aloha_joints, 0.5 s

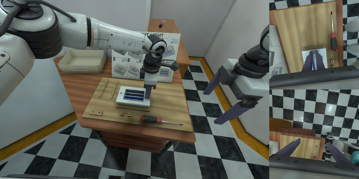R joints 120 63 -113 118 -77 87 -33, 390 -283 959, 0 0 -100, -100 8 0, 123. L joints 105 -2 -117 70 -65 71 151, 490 -41 880, 0 0 -100, -100 7 0, 14. Torso joints 332. Base. Head 4 48. Camera 149 5 1299, 67 4 -74, 6 -100 0
[1.841, -0.043, -2.043, 1.224, -1.130, 1.232, 2.631, 0.11, 2.094, 1.097, -1.977, 2.062, -1.336, 1.521, -0.574, 0.96, 0.332, 0.000, 0.000, 0.000, 0.064, 0.839]

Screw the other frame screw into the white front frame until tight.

[1.797, -0.022, -1.973, 1.225, -1.206, 1.277, 1.976, 0.00, 2.094, 1.097, -1.977, 2.062, -1.336, 1.521, -0.574, 0.96, 0.332, 0.000, 0.000, 0.000, 0.063, 0.839]
